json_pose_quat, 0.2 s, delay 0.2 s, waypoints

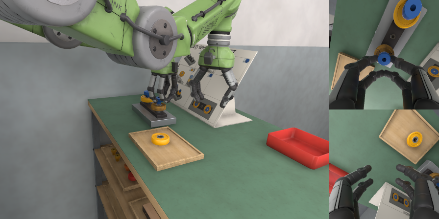R 476 -284 139, 0 0 -100, 0 100 0, 55, tips 18 -36 147, 18 35 147, -18 35 147, -18 -35 147. L 542 -98 90, 0 0 -100, 98 -20 0, 21, tips 18 18 146, 18 -19 146, -18 -5 141, -18 5 141. Base. Camera -149 -426 323, 86 40 -33, 44 -90 5
{"right": {"position": [0.476, -0.284, 0.139], "rotation": [0.001, 0.000, 1.000, -0.002], "gripper": 0.055, "thumb": [0.018, -0.036, 0.147], "index": [0.018, 0.035, 0.147], "middle": [-0.018, 0.035, 0.147], "ring": [-0.018, -0.035, 0.147]}, "left": {"position": [0.542, -0.098, 0.090], "rotation": [0.002, -0.775, -0.632, 0.000], "gripper": 0.021, "thumb": [0.018, 0.018, 0.146], "index": [0.018, -0.019, 0.146], "middle": [-0.018, -0.005, 0.141], "ring": [-0.018, 0.005, 0.141]}, "base": [0.000, 0.000, 0.000]}

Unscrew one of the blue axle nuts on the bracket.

{"right": {"position": [0.475, -0.285, 0.139], "rotation": [0.000, 0.001, 1.000, 0.000], "gripper": 0.056, "thumb": [0.018, -0.037, 0.147]}, "left": {"position": [0.558, -0.093, 0.090], "rotation": [0.001, -0.389, -0.921, -0.001], "gripper": 0.006, "thumb": [0.018, 0.001, 0.139], "index": [0.018, 0.006, 0.135], "middle": [-0.018, 0.005, 0.137], "ring": [-0.018, -0.004, 0.137]}}
